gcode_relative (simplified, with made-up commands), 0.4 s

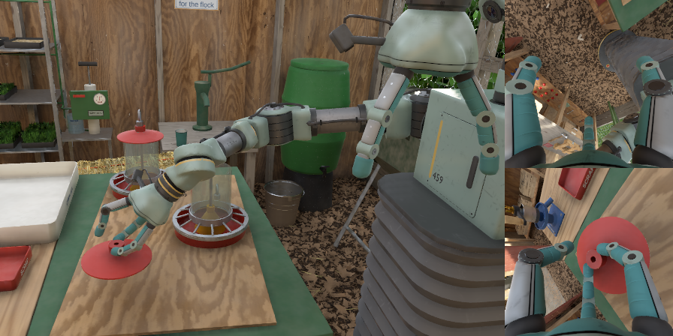R 767 -108 137, 71 5 -71, -70 -5 -71, 38, tips 0 -34 146, 20 11 148, -21 11 148. L 370 263 467, 0 0 -100, 0 -100 0, 142, tips 0 82 147, 71 -41 147, -71 -41 147. Base. Camera 617 672 616, -16 -91 -37, -99 15 5

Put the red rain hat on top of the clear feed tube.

T1 G91 G1 X-53.7 Y-63.6 Z72.4 A-0.1 B0.6 C-3.7 S22.2
T2 G91 G1 X-0.2 Y-0.9 Z0.2
